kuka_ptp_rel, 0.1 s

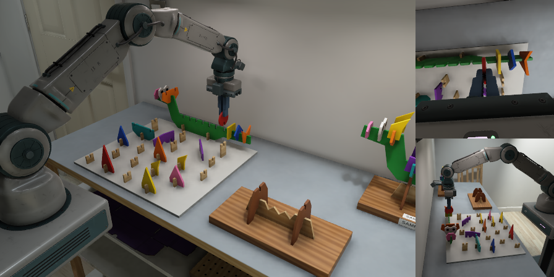R joints 7 55 -5 62 6 64 -10, 712 -112 135, 0 1 -100, -6 -100 -1, 5. Torso joints 519. Base. Camera -261 -702 653, 73 49 -48, 55 -83 -2

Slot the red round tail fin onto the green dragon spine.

PTP_REL {A1 0.02, A2 0.08, A3 0.00, A4 -0.13, A5 0.01, A6 0.07, A7 -0.01}
GRIP(0.0)
